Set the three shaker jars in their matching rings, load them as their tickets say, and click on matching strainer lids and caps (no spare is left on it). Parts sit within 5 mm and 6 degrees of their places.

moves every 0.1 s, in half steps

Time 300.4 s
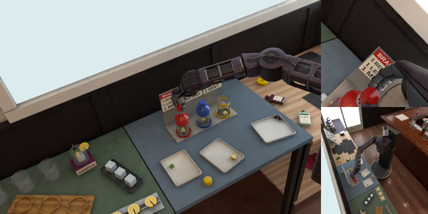C540 R492701485499600500449500586025t512520604i520558605m505558605r491535547l482535543e571645457

R500510498
R500512498
R500510498
R500508498
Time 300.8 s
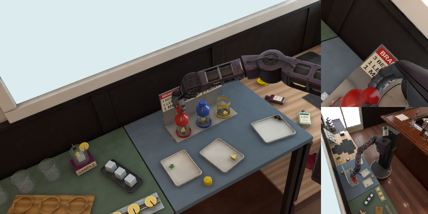C540 R492704485500600500449500586025t512520604i520558605m505558605r491535547l482535543e571646457

R500510498
R500512498
R500512498
R502510498
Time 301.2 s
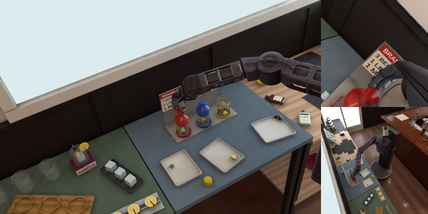C540 R492706485500600500449500586025t512520604i520558605m505558605r491535547l482535543e570648456

R502510498t502514496m501493498r500501500
R500510498
R500510498
R500510498
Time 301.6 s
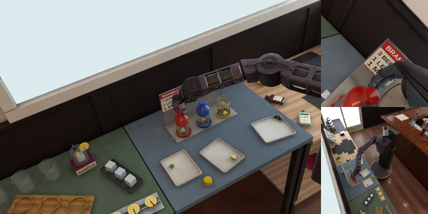C540 R492708485500600500449500586025t512520604i520557605m506558605r491536547l482535543e570649456

R500512498
R500516498
R500518498
R500522498e502522500
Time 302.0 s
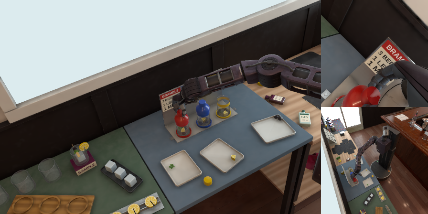C540 R492709485499600500449499586025t512520604i520557605m506558605r491536547l482535543e570650456

R500522496500500498500
hold
R500518498
Rt503514497i499494499m499494499
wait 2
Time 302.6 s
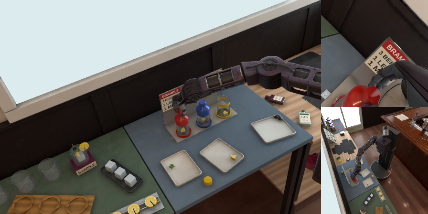C540 R492709485499600501449499586025t512520604i520557605m505557605r491536547l482535543e570652456

R500508498t501507499i499497499m500497499
R500502498t499500500i500499500m501500500
R500502498t500498500i500502500m501502500
Rt500496500i500504500m500504500
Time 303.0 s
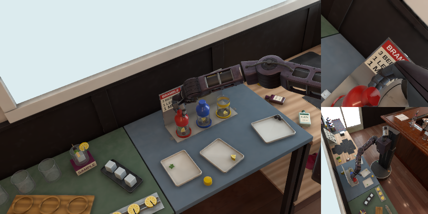C540 R492709485500600500449500586029t512517604i520558605m506559605r491536547l482535543e570651456

Rt501494500i500508500m500508500r500500501l500500501
Rt501494500i500507500m500508500r500499504l500499503
Rt500497500m500505500r500499503
Rr500499505l501499504
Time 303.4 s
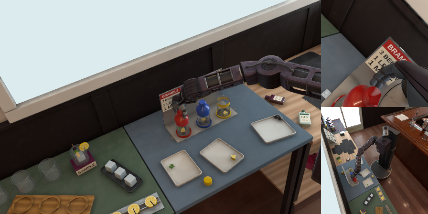C540 R492710485500600500449500586042t512512604i520566605m506567605r491535550l482534546e570651456

Rr500499504l501499503
Rr500499504l501499503
Rr500500502
Rr500500502l500500501
Rr500500501l500500501
hold
